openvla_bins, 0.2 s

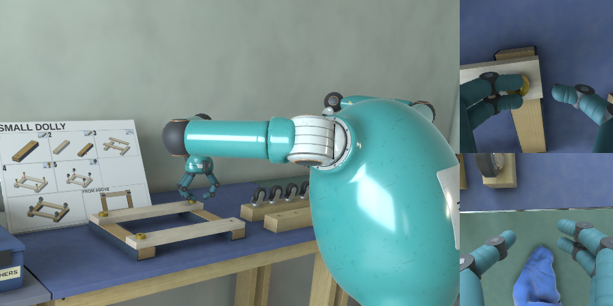R 304 41 2005, -29 96 2, -65 -21 73, 47, tips 0 -32 146, 12 32 147, -12 32 146. L -97 146 1719, -5 98 21, 86 -6 51, 29, tips 0 25 129, 12 -21 127, -12 -21 127. Base. Camera 535, 9 -98 -19

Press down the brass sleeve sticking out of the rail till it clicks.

128 128 128 128 128 128 94 128 128 128 128 128 128 128 128 128 127 130 128 128 128 128 64 128 128 128 128 128 129 128 128 129 128 128 128
